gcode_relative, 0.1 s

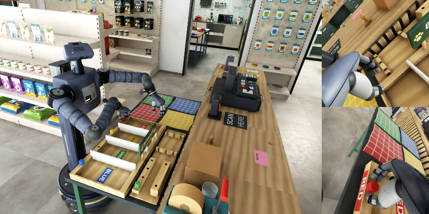R 309 122 62, 3 0 -100, 14 99 1, 36, tips 14 21 124, 24 72 125, 6 72 125, -10 40 66, -22 40 59. L 583 149 178, -1 0 -100, -99 12 1, 30, tips 15 -24 125, 24 -69 126, 6 -69 126, -10 -40 66, -21 -39 60. Base. Camera 1057 -1026 929, -31 82 -49, 92 39 5

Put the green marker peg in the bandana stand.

T1 G91 G1 X0.0 Y0.0 Z3.2 A0.0 B0.0 C0.0 S42.3
T1 M100 (little) 0.5 -0.5 1.1
T2 G91 G1 X0.0 Y0.0 Z0.0 A0.0 B0.0 C0.0 S29.5
